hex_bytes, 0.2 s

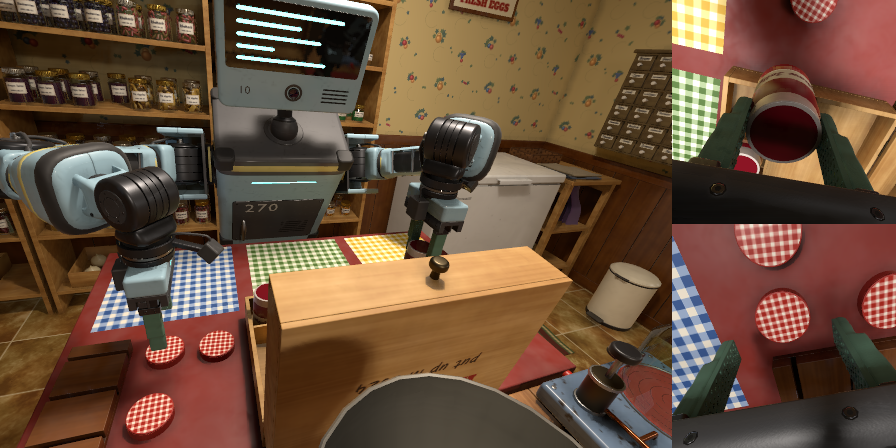R -231 391 381, 0 100 0, 33 0 -94, 76. L 194 305 518, -1 100 -1, 33 0 -94, 51. Base. Camera 468, 5 45 89, 99 -11 0

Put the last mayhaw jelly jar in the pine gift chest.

8008008008008008004F470C7618048008008009F4800800800
